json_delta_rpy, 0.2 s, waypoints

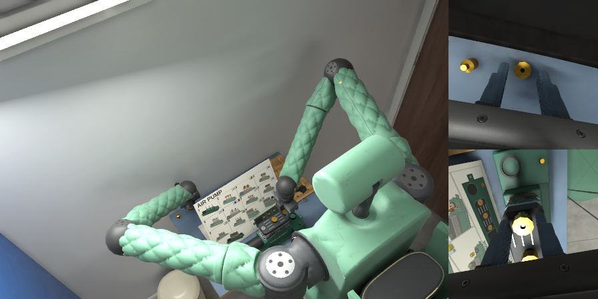R 444 -65 155, 0 0 -100, -100 -6 0, 32. L 809 260 51, 27 0 -96, 0 -100 0, 38. Base. Camera -205 496 1636, 58 -28 -76, -53 -84 -10

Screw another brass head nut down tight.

{"right": {"position": {"x": -0.5, "y": -0.9, "z": -0.5}, "rotation": {"roll": 0.0, "pitch": 0.0, "yaw": 0.9}}, "left": {"position": {"x": 0.0, "y": -0.2, "z": 0.0}}, "base": {"forward": 0.0, "left": 0.1, "turn_left": 0.0}}
